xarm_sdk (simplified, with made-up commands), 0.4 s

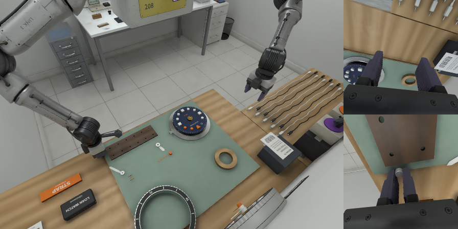R 248 -442 30, 0 0 -100, 100 -1 0, 12. L 450 248 191, 0 1 -100, 100 9 0, 60. Base. Camera 736 -409 756, -52 37 -77, 56 83 2
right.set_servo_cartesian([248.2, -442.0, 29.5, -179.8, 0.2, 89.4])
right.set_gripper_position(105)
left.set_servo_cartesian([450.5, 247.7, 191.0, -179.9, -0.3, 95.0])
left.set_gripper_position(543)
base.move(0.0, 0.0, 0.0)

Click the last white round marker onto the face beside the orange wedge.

right.set_servo_cartesian([259.6, -400.3, 59.7, -179.8, 0.2, 84.1])
right.set_gripper_position(0)
